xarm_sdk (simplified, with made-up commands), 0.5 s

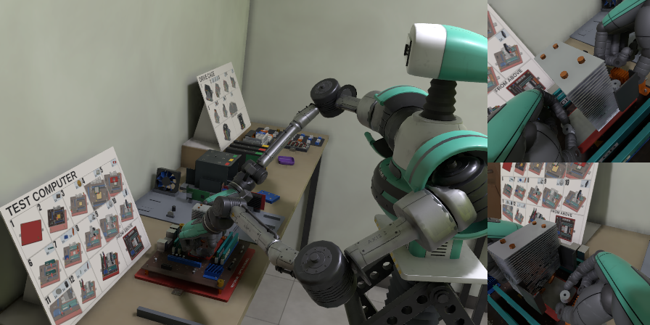R 491 -197 877, 0 65 -76, 100 3 2, 11, tips 15 28 124, 15 65 125, 6 44 74, -10 40 66, -21 40 59. L 517 -95 863, -6 -14 -99, -86 51 -2, 4, tips 18 -34 107, 18 -61 109, 7 -44 64, -10 -42 57, -22 -41 52. Base. Camera 434 1057 1565, -1 -94 -35, -99 -3 10
right.set_servo_cartesian([490.5, -196.9, 877.3, 178.5, -40.2, 92.6])
right.set_gripper_position(98)
right.move_thumb(15.5, 28.3, 124.3)
right.move_index(15.3, 64.9, 125.4)
right.move_middle(6.2, 43.7, 74.1)
right.move_ring(-10.2, 39.9, 65.9)
right.move_little(-21.2, 39.5, 58.9)
left.set_servo_cartesian([516.5, -95.5, 863.2, -178.9, -8.5, -120.8])
left.set_gripper_position(34)
left.move_thumb(18.5, -33.7, 106.8)
left.move_index(18.3, -61.0, 109.1)
left.move_middle(6.8, -44.0, 63.8)
left.move_ring(-9.6, -41.7, 57.2)
left.move_little(-21.6, -41.2, 51.5)
base.move(0.0, 0.0, 0.0)

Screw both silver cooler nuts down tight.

right.set_servo_cartesian([490.2, -197.2, 877.5, 178.5, -40.2, 92.6])
right.set_gripper_position(100)
right.move_thumb(15.3, 28.2, 124.3)
right.move_index(15.3, 64.5, 125.6)
right.move_middle(6.1, 43.6, 73.6)
right.move_ring(-10.3, 39.8, 65.6)
right.move_little(-20.9, 39.5, 59.1)
left.set_servo_cartesian([516.7, -95.9, 863.6, -178.5, -8.1, -87.4])
left.set_gripper_position(59)
left.move_thumb(19.6, -31.3, 106.8)
left.move_index(17.9, -61.7, 108.1)
left.move_middle(6.8, -43.8, 64.2)
left.move_ring(-9.7, -41.3, 57.8)
left.move_little(-21.3, -41.2, 51.5)
